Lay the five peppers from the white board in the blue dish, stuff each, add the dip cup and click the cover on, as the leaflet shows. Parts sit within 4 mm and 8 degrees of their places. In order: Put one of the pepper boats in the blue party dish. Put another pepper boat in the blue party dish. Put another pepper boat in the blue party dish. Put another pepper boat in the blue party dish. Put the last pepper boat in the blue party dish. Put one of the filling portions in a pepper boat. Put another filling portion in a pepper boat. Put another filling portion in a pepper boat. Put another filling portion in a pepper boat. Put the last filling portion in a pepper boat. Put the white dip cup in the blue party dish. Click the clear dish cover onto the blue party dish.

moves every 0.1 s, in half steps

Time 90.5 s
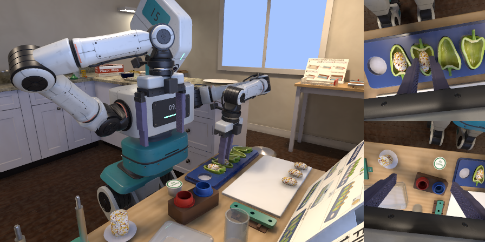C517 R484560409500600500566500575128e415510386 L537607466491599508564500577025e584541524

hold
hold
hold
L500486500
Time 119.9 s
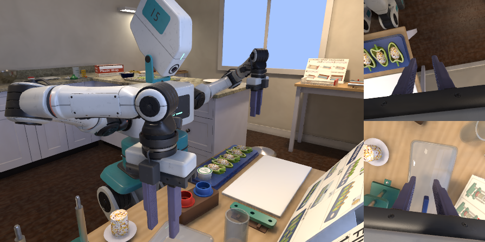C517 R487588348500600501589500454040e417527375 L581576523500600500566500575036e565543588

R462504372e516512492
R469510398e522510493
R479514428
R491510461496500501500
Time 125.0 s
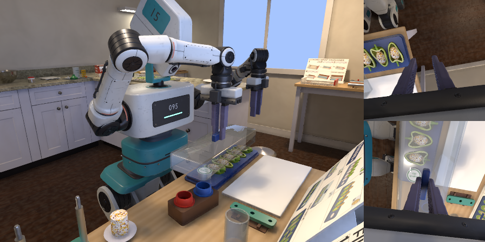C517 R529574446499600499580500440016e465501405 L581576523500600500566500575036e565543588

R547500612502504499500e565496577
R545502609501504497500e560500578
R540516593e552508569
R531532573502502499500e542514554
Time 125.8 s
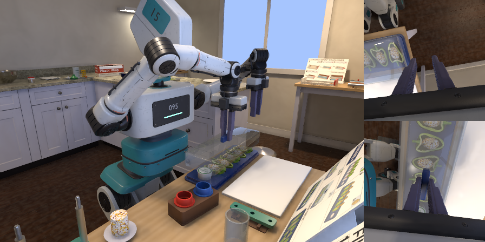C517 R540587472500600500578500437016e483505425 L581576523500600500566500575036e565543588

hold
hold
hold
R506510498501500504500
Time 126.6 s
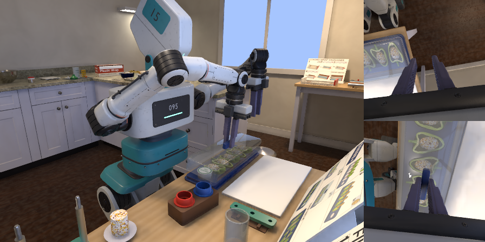C517 R542594472493600502577507437016e490513423 L581576523500600500566500575036e565543588

R501516502e510520489
R496510501
R492506498
R490502499
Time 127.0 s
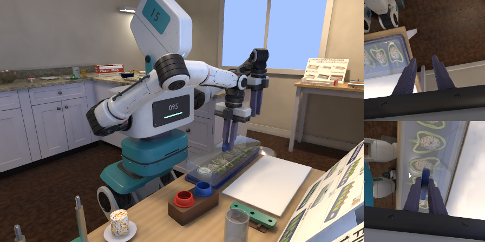C517 R541596472493600502577507437016e491516421 L581576523500600500566500575036e565543588

R488502500
R491504501499500498500
R491508501498500497500
R491510501499500496500
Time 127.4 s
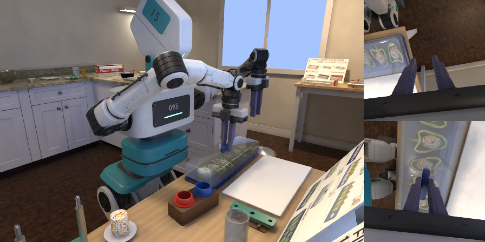C517 R540597472496600501578503437016e489514420 L581576523500600500566500575036e565543588

R494512502498500497500
R498510501499500498500
R502510499499500498500
hold
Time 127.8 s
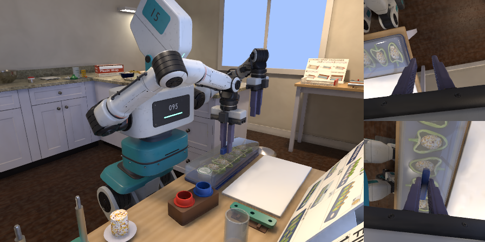C517 R540599472499600500578501437016e489514420 L581576523500600500566500575036e565543588

R500504500
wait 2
R500510500
R500514500
R500520500
R500524500
hold
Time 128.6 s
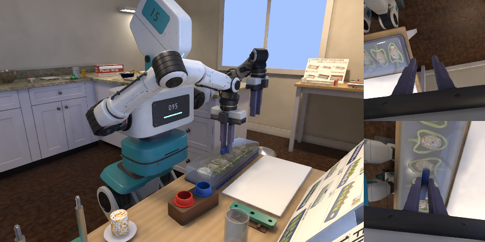C517 R540600472500600500578500437016e489514420 L581576523501600500566500575036e565543588

hold
R499518498
R499512498
R499504498
R500498500
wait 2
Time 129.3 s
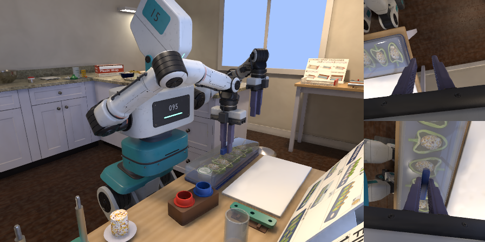C517 R540600472500600500578500437016e489514420 L581576523500600500566500575036e565543588

R500498500500500500524
hold
hold
hold
hold
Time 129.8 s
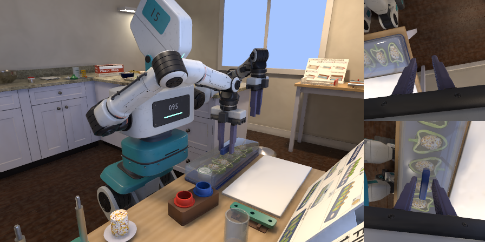C517 R540599472500600500578500437040e489514420 L581576523500600500566500575036e565543588

hold
R499496498500500500536
R499484498
R497460499
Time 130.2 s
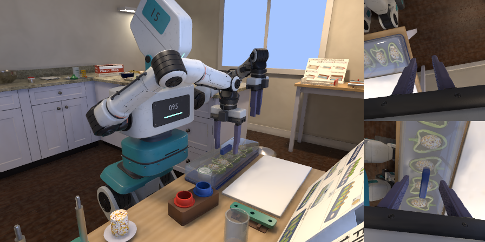C517 R540598472500600500578500437076e488513420 L581576523500600500566500575036e565543588

R495428496
R487406484
R473400470
R469420468e455466479
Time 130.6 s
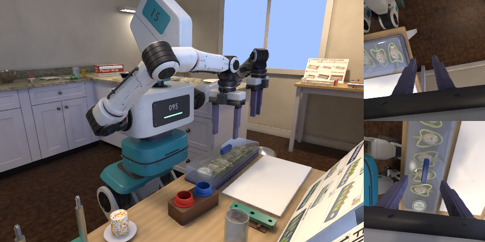C517 R537579468500600500578500437076e482507417 L581576523500600500566500575036e565543588

R476450475
R487476484
hold
R499500498
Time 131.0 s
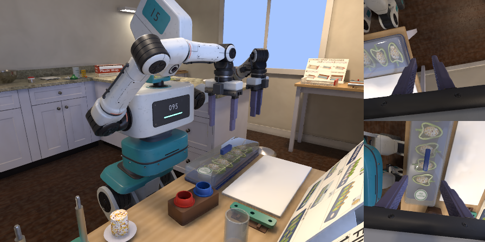C517 R534572465500600500578500437076e477504415 L581576523500600500566500575036e565543588

hold
hold
hold
hold
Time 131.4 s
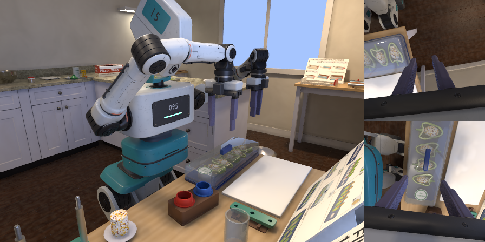C517 R533572465500600500578500437076e477504415 L581576523500600500566500575036e565543588

hold
hold
hold
hold
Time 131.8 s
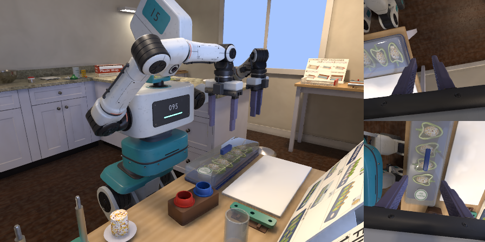C517 R534572465500600500578500437076e477504415 L581576523500600500566500575036e565543588

done
